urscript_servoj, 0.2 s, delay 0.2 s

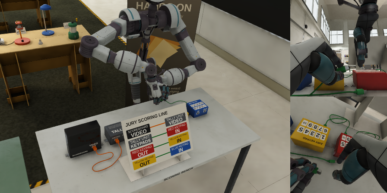R joints 99 61 -108 121 60 -65 82, 562 -231 124, -27 14 -95, 94 -19 -29, 12, tips 22 36 153, 23 81 155, 9 55 87. L joints 45 25 -92 112 -64 -78 123, 533 -148 96, 78 -46 -42, -57 -26 -78, 8, tips 21 -42 153, 30 -72 155, 6 -70 154. Torso joints 557. Base. Camera 1856 -1101 1268, -70 42 -58, 48 88 6
servoj([1.7252, 1.0712, -1.8871, 2.1153, 1.0435, -1.1416, 1.4358]) # right
rq_move(230) # right
set_thumb([0.022, 0.036, 0.153]) # right
set_index([0.023, 0.081, 0.155]) # right
set_middle([0.009, 0.055, 0.087]) # right
servoj([0.7874, 0.4364, -1.5970, 1.9571, -1.1099, -1.3554, 2.1526]) # left
rq_move(237) # left
set_thumb([0.021, -0.042, 0.153]) # left
set_index([0.030, -0.072, 0.155]) # left
set_middle([0.006, -0.070, 0.154]) # left
set_torso([0.557])
set_base([0.000, 0.000, 0.0000])

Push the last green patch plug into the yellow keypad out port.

servoj([1.7205, 1.0488, -1.9451, 2.1815, 0.7694, -1.1684, 1.3672]) # right
rq_move(231) # right
set_thumb([0.021, 0.036, 0.153]) # right
set_index([0.023, 0.081, 0.154]) # right
set_middle([0.008, 0.055, 0.091]) # right
servoj([0.7778, 0.5993, -1.6163, 2.0621, -1.1503, -1.3450, 2.2138]) # left
rq_move(255) # left
set_thumb([0.024, -0.065, 0.144]) # left
set_index([0.029, -0.054, 0.148]) # left
set_middle([0.007, -0.063, 0.151]) # left
set_base([0.000, 0.000, -0.0002])
